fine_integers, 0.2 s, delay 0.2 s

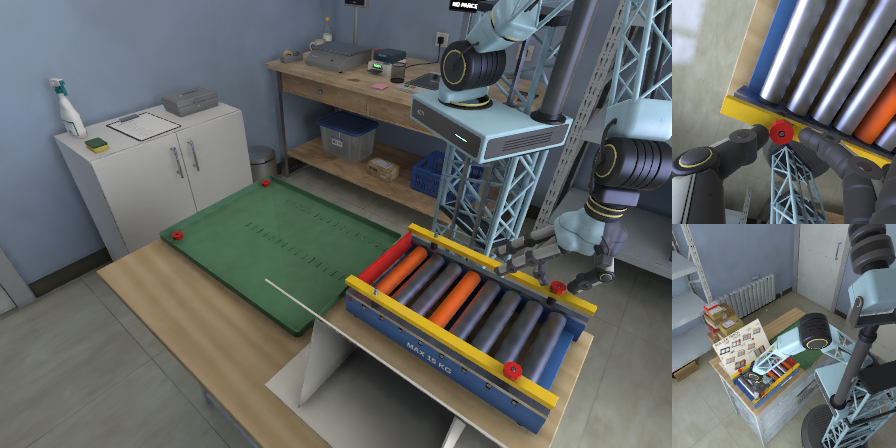R 213 576 136, 5 -4 -100, 75 -66 7, 33, tips 0 -29 175, 30 123 158, 0 27 178, -30 123 158. Base. Camera 860 931 715, -30 -74 -60, -93 38 0
21311,57602,13624,28038,12765,408,3317,0,-2937,17538,3034,12310,15819,0,2710,17782,-3034,12322,15799,0,0,0

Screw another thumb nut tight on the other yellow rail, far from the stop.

21273,57612,13597,20355,23375,623,3319,0,-2973,17543,3034,12400,15739,0,2633,17777,-3034,12359,15755,-12,13,-1
